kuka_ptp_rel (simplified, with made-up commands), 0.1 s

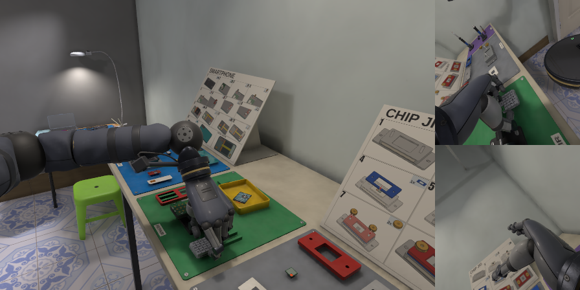R joints 39 45 -41 133 -19 -42 142, 531 -84 284, 52 85 9, 76 -51 41, 96, tips 15 -12 123, 21 106 124, 4 106 125, -13 107 122, -28 104 102. L joints 11 78 -9 98 113 -79 -69, 421 411 8, 0 0 -100, -24 97 0, 29, tips 15 -16 107, 16 -78 108, 6 -44 74, -10 -40 66, -22 -39 59. Torso joints 555. Camera 314 -10 406, 28 88 -38, 95 -30 1

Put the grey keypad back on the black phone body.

L: GRIP(28.9)
L: SET_thumb({thumb_x 0.5, thumb_y -1.1, thumb_z -0.5})
L: SET_index({index_x 0.0, index_y 2.6, index_z 0.2})
